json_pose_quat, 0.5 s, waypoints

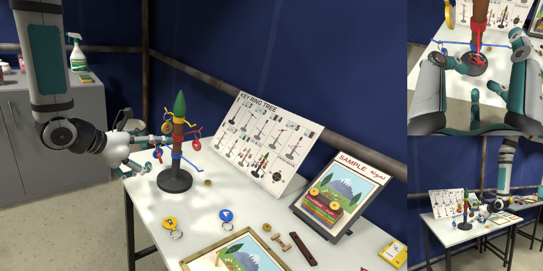R 556 233 897, 83 0 -56, -42 -66 -62, 48, tips 0 -32 133, 92 -30 144, 19 26 133, -19 26 133, -92 -30 144. Base. Camera 268 -303 1291, 61 65 -45, 76 -64 11
{"arm": {"position": [0.556, 0.233, 0.897], "rotation": [0.195, -0.804, 0.364, -0.428], "gripper": 0.048, "thumb": [0.000, -0.032, 0.133], "index": [0.092, -0.030, 0.144], "middle": [0.019, 0.026, 0.133], "ring": [-0.019, 0.026, 0.133], "little": [-0.092, -0.030, 0.144]}, "base": [0.000, 0.000, 0.000]}

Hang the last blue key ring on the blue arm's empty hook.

{"arm": {"position": [0.511, 0.168, 0.930], "rotation": [0.153, -0.789, 0.468, -0.366], "gripper": 0.049, "index": [0.112, -0.036, 0.130], "middle": [0.019, 0.027, 0.133], "little": [-0.112, -0.036, 0.130]}}
